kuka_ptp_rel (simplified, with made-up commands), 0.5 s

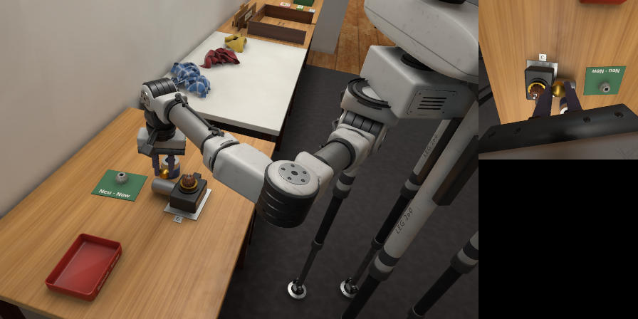R joints -50 96 85 107 -97 -92 -144, 722 -37 138, 0 -1 -100, 100 -7 0, 24. Torso joints 621. Base. Camera 661 617 718, -16 -76 -63, -99 12 10

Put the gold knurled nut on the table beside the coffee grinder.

PTP_REL {A1 3.86, A2 -6.79, A3 6.85, A4 -11.23, A5 7.81, A6 4.93, A7 32.82}
GRIP(0.0)
